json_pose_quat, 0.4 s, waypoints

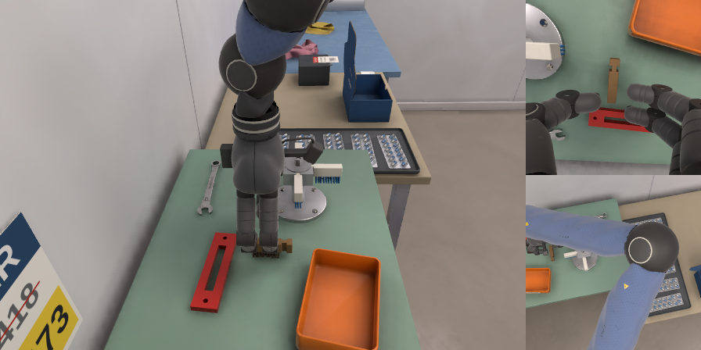R 664 -443 942, 1 0 -100, 36 93 0, 28, tips 0 -26 158, 15 25 160, -15 25 160. Base. Camera 767 -34 1360, -21 -78 -59, -96 29 -5
{"arm": {"position": [0.664, -0.443, 0.942], "rotation": [0.002, 0.182, 0.983, 0.001], "gripper": 0.028, "thumb": [0.000, -0.026, 0.158], "index": [0.015, 0.025, 0.160], "middle": [-0.015, 0.025, 0.160]}, "base": [0.000, 0.000, 0.000]}

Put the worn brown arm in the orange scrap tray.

{"arm": {"position": [0.663, -0.444, 0.895], "rotation": [0.002, 0.186, 0.982, 0.002], "thumb": [0.000, -0.027, 0.158], "middle": [-0.015, 0.024, 0.160]}}
